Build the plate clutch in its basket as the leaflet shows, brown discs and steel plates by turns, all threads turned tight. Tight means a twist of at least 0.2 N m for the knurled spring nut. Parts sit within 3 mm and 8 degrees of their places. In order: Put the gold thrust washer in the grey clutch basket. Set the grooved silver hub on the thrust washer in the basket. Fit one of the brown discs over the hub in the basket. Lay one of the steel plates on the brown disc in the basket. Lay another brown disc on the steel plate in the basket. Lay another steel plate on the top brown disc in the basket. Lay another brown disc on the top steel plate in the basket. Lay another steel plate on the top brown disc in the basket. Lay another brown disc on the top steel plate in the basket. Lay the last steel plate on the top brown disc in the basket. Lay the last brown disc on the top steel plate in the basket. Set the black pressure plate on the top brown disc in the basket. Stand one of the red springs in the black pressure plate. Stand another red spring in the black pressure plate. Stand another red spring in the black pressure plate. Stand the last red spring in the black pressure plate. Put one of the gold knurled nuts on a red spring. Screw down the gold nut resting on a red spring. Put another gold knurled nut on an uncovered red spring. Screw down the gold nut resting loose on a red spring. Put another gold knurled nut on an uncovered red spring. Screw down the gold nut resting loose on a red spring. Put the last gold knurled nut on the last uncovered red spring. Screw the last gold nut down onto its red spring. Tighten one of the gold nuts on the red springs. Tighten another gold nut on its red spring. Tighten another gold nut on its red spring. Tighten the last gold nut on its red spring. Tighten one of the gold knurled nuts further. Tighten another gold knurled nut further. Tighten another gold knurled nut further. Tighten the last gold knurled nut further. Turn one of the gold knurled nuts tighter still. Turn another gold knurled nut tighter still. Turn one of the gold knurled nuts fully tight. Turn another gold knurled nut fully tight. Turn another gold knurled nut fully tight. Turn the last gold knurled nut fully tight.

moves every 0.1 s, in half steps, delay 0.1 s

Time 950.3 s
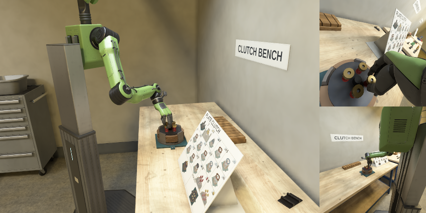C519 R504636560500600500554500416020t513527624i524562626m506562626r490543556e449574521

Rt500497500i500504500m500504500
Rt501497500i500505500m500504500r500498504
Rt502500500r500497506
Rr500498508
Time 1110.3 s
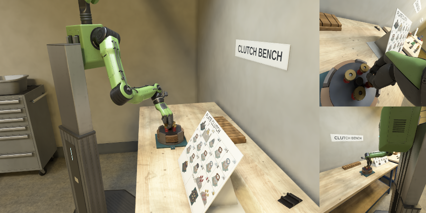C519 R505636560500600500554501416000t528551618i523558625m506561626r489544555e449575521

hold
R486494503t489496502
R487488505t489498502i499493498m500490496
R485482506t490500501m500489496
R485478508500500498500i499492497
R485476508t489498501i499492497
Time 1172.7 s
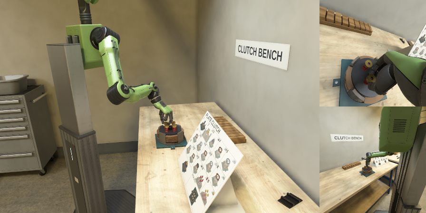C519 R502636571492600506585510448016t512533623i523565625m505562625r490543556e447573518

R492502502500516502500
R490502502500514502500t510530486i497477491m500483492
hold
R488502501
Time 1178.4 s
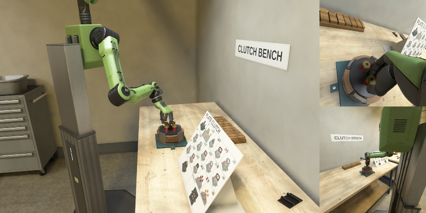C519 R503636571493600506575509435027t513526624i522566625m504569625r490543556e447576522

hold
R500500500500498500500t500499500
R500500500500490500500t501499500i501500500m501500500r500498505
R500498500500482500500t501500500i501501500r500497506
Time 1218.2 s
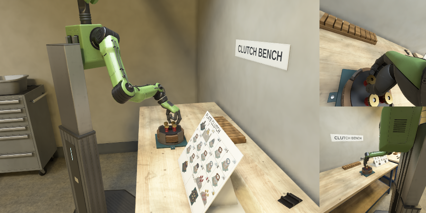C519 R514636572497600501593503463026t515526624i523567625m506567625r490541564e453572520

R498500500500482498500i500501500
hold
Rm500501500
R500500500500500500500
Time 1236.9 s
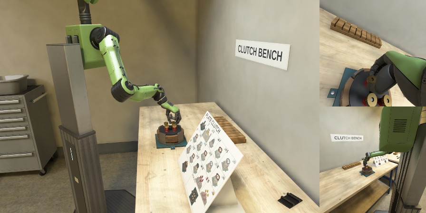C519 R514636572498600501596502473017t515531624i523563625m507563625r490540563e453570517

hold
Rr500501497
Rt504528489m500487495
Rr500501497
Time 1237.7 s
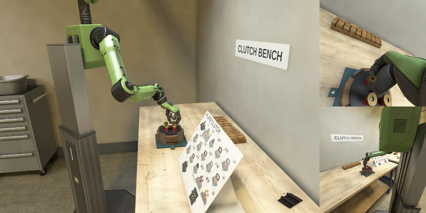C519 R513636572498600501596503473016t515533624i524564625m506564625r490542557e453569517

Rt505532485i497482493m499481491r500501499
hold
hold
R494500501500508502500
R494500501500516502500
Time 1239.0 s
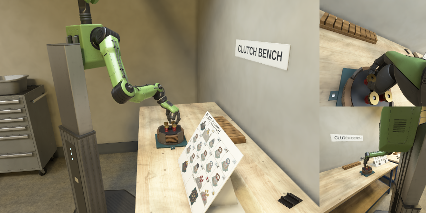C519 R513636572496600502591504458015t514534623i526565625m505563625r490543556e452572519

R491500504500516502500
R490500502500510502500t508530486i495480492m500481491
R490500502
hold
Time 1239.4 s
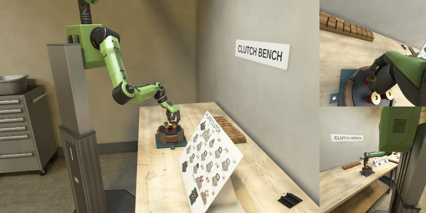C519 R513636573496600503587505451015t513534623i526564625m506564625r490543556e452574522

hold
Rt509530486i494479492
R490500502500506502500
R492500502500512502500
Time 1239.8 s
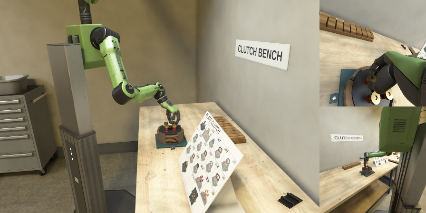C519 R513636573496600503587505451015t513534623i526565625m506564625r490543556e452574522

R492500502500518502500
R489500507502518501500t509531486m499483492
R489500507502514501500
R489498507
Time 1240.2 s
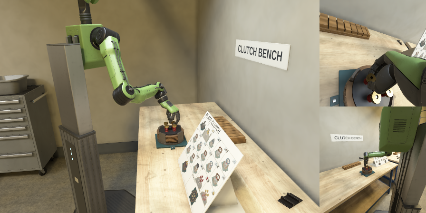C519 R513636572496600504581506442015t514534623i525566626m506563625r490543556e452576524

Rt509530486i496476490
hold
hold
hold
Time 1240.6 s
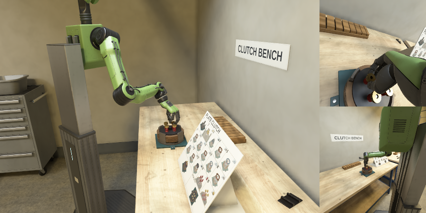C519 R512636572496600504580506440015t515535623i527566625m506562624r490543556e452576524

R493500506500508502500i493475490
R498500507500514502500i493473489m500488494
R496500507500518502500
R494498508502516501500
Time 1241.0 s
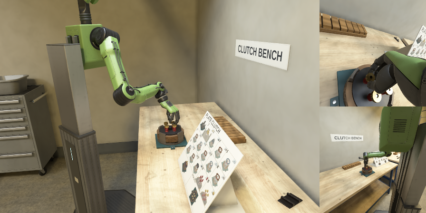C519 R512636572495600504576506436013t515535623i528566625m506559623r490543556e452577526

R494500510502512501500
Rt509529486i490473488m498488495
hold
hold
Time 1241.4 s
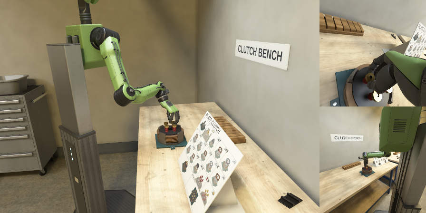C519 R512636572495600504572506431013t515535623i530565625m507560624r490543556e453578527

R497498503500500500500
Rt511529486
hold
hold
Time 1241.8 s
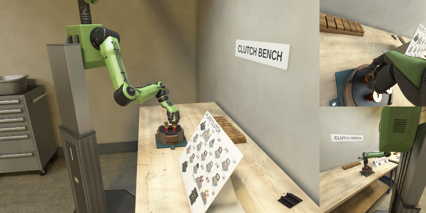C519 R512636572495600503573506432012t515534624i531564625m507559624r490543556e453578527

R498498500500500500500t511531485m499490495
hold
hold
hold
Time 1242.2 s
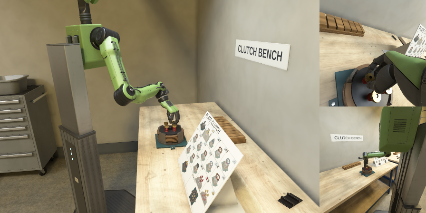C519 R512636571495600502574506433012t516534624i531564625m507558623r490543556e453578527

hold
Rt506517494i492485495m499496498
Rt500501500i500500501m500500501
Rt500499500i501501500m500502500
Rt500498499i502502499m500503499
Rt501497500i501502499m500504499
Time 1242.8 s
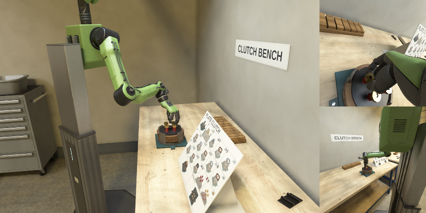C519 R512636572495600503574506433016t516532624i531567626m507560624r490543556e453578527

Rt500494500i498503499m500506500r500499502
Ri495503500m499507501r500498506
Ri495501501m499509502r500497507
Rt499499500i496500500m499509502r500498506
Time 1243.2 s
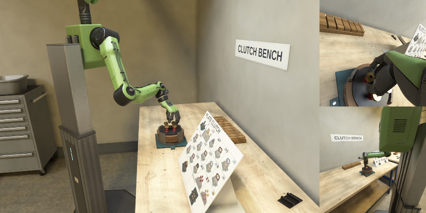C519 R512636572495600503574506433025t516527624i528571625m507563624r490541560e453578527

Ri497499500m499509502r500500504
Ri497498500m499509502r500500503
Ri497497500m499509502
Ri497497500m499510502
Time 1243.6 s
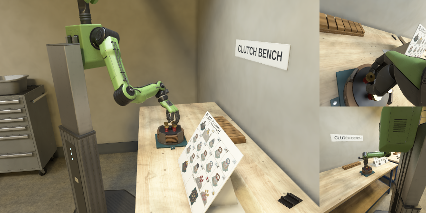C519 R512636572495600503574506433027t515526624i524572626m506565624r490540565e453578527

R503502495500500500500i498496500
R509502496501500498500m499511503
R512502497501492498500
R510502498500478498500i500496499m500512502
R504502499500468498500i501499499m501498499
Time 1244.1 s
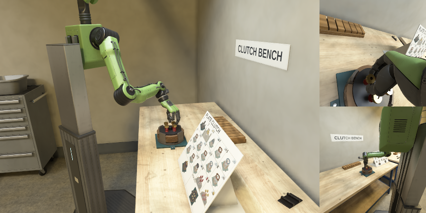C519 R513636572496600503575505434030t515526624i522569626m505573627r490540566e453577527

R499498502500464498500i501499500m501493499
R497498503499462496500m501493499
R499500502499462496500m500496499
R500500500500468498500
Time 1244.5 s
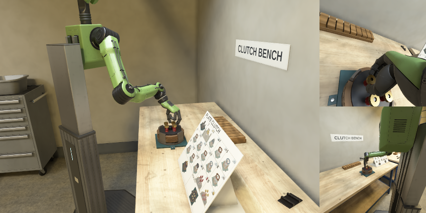C519 R514636572497600502589504455027t515526624i523567625m506569626r490540566e453573521

R498500500500476498500
R498500500500486498500
R499500502500494500500
hold
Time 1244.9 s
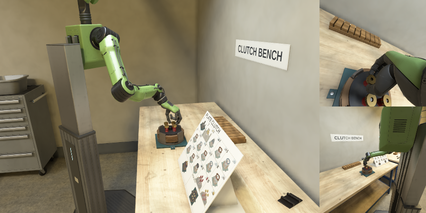C519 R514636572498600501596502472027t515526624i523567625m506568625r490540566e453569516

hold
hold
hold
R500500502t500502500i500496500m500496500
Rt500503500i500495500m500495500
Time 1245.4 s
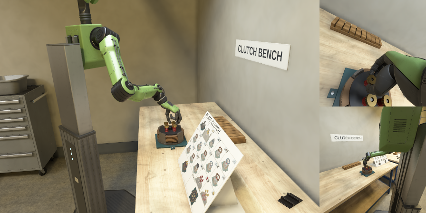C519 R514636572498600501596502473026t515526624i523567625m506568625r490540566e453569516

Ri500495500m500495500
Rt500503501i500499500m500501500
Rt500500501m500501500
Rt501509498i499494498m500494498r500500499
Rt502518494i499488497m500489496r500500497
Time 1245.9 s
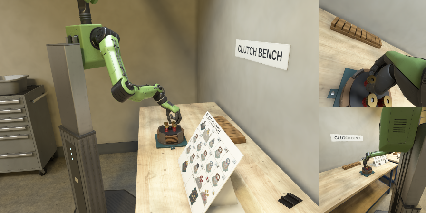C519 R514636573498600501596502473022t515528625i524564626m506566626r490540566e453570517

Rt502518494m500489496
Rt501519494i498488497m500489496r500500497
Rr500500497
Ri498489496
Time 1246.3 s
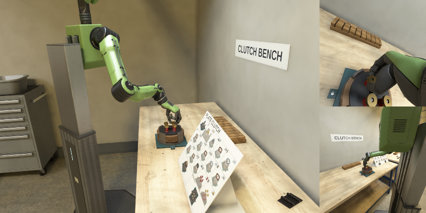C519 R514636572498600501596502473018t515530624i524562626m507563625r490540562e453570517

Rt502520493i498488496m499489496r500501497
Rt502521493r500501497
Rt502523491i498487495m499488495
R492500502t502522492r500501498
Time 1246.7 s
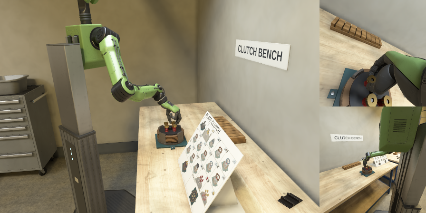C519 R514636572498600501596502473017t515530624i524562626m506563625r490541558e453570517

R486500501500500502500t503526490i497486495m500487494
R486500503t503531487i496482493m499483492r500501499
Rt504532485i496480492m499481491r500501499
Rt504531486i496479492m499480491r500501499
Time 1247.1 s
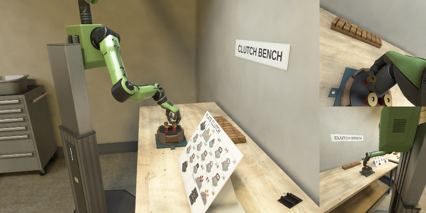C519 R513636573497600501596503473016t515532624i525563626m506564625r490542557e453569516

R490500500
hold
hold
R492500500500506502500
R492500500500514502500
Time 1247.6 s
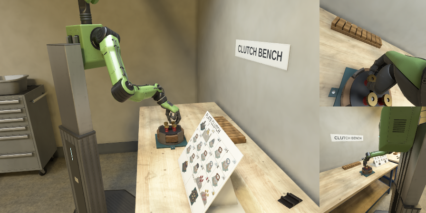C519 R513636573498600501596503473016t515533624i525563626m506564626r490543556e453569516

R490500500500516502500i495478491
R490500500500514502500
hold
hold
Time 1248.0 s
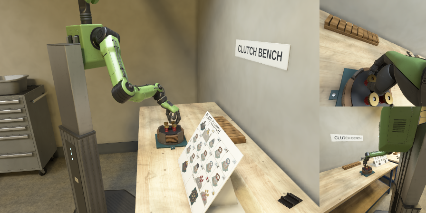C519 R513636573497600502593504464016t514533624i525562626m506565626r490543556e452571518

R490500500500508502500
R492500500500514502500
R490500500500516502500
R487500499500514502500t507530486
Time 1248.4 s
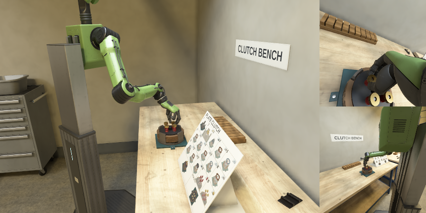C519 R513636573497600503591504458016t513533624i525562626m506565626r490543556e452572520

R487500499500510502500
Rt509529487m499479490
hold
hold
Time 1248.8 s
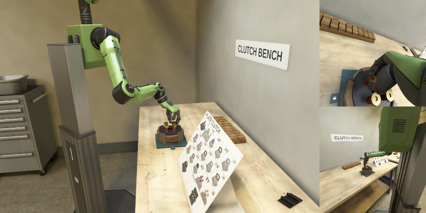C519 R513636573497600503589505454016t513533623i525562626m505565626r490543556e452573521

R490500500499508502500
R494500500500514502500
R492500500500516502500i494477490
R487500499500514502500
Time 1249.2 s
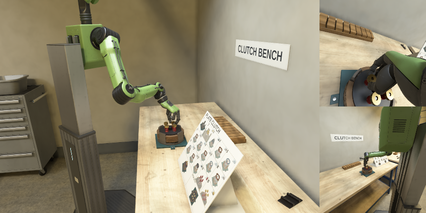C519 R513636573497600504586505449015t513533623i526562626m504563625r490543556e452574522

R487500499499510502500
hold
Rt510529487i494477490
hold
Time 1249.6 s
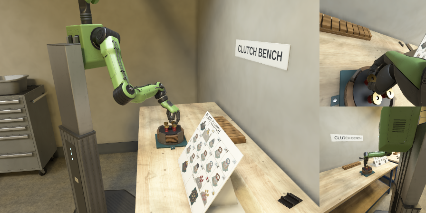C519 R513636573496600504583505445015t513533623i527562626m504563625r490543556e452575523

Ri493476489
R492500502500508502500t508528488i491476489
R495500503500514502500t508527488i489476488m502484492
R495498505500516502500t507524490i487476489m502490496
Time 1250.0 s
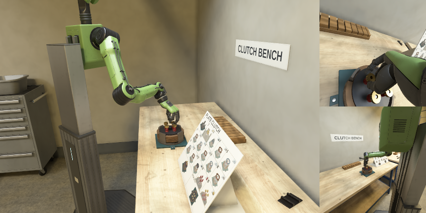C519 R513636572496600504581506442011t515534623i531562625m504558623r490543556e452576523

R491500504500514502500t508523491i491476490m501490496
R491498506t507527488
R492498508
Rt507526489i494473489
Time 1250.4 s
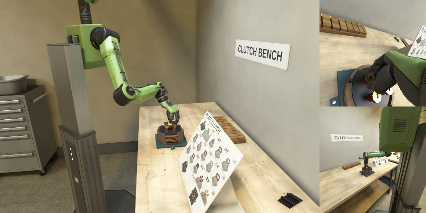C519 R512636572495600504577506437014t516534623i526566626m506559624r490543556e452577525

Rt507525489i493471488
R497498503500500500500
Ri490471487
R497498503
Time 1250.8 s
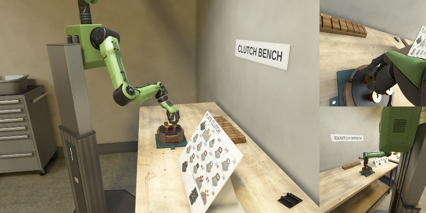C519 R512636572495600503578506437011t516533623i533561625m506558624r490543556e452577525

Rt508526489
Rt509526489i492474489
hold
R497498503500500500500i496475490m501493496
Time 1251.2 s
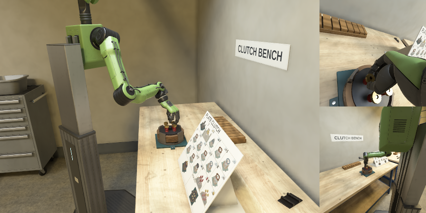C519 R513636572496600503578506437014t516532624i522566626m505557624r490543556e453577525

R499498502
R499498504t506527488i500474490m500495497
Ri497473489m499497499
Ri496472488
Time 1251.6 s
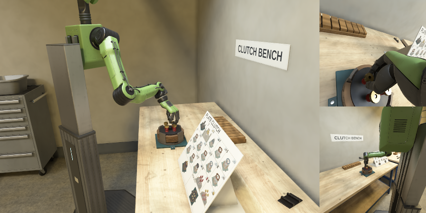C519 R512636571496600503578505437013t518532624i524566626m507555622r490543556e453576525

hold
Rt505527489i502475491
hold
R500500502500500500500t504527489i500474490
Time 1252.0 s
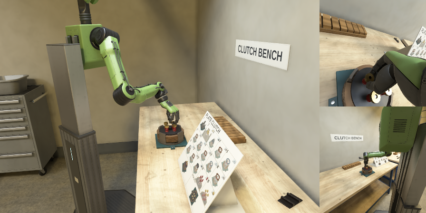C519 R512636571496600503578505438013t517533624i522566626m506556623r490543556e453577525

R500500502i497472488
Rm500499500
Ri499473489
Ri504477492m500499500
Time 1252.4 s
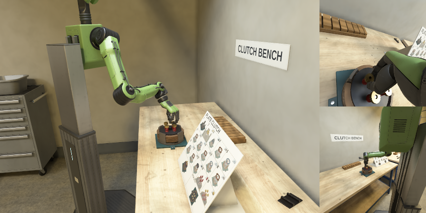C519 R513636571496600503578505438012t515533624i516565625m506555623r490543556e453576525

Ri503475491
Ri499474489
hold
Rt503515495i493484494
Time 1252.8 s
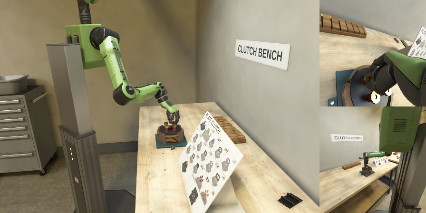C519 R513636571496600503578505438011t515533624i529564626m506555623r490543556e453576525

R499500502t501501500i498499500m501500500
Rt501499500i499502500m501501500
Rt501498500i499503500m501503500
Rt501497500i499503500m500504500
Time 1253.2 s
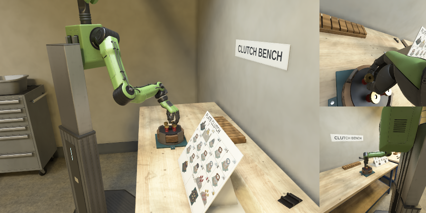C519 R512636571496600503578505438016t515531624i527567626m507556623r490543556e453576525

Rt500495500i499504500m500509501r500499502
Rt500496500i498502499m500512502r500499505
Ri498499499m500514503r500497506
Ri499497499m500514503r500498506
